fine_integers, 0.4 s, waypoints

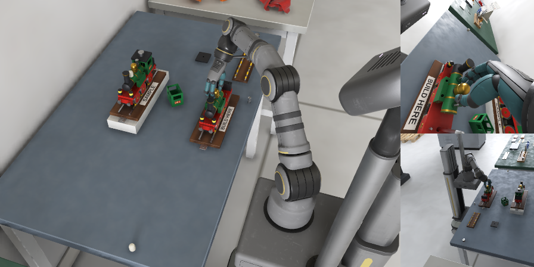R 384 -298 138, 0 -1 -100, 36 93 -1, 27, tips 13 19 104, 20 59 105, 5 59 105. Base. Camera 92 698 1061, 22 -64 -74, -95 -32 -1
38370,-29808,13788,5829,30851,-111,2747,1264,1902,10413,1984,5921,10518,524,5897,10482,0,0,0

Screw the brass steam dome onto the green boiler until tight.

38181,-29872,13788,-1705,31364,-3,2744,1279,1839,10416,1981,5924,10517,527,5904,10479,-1,30,2
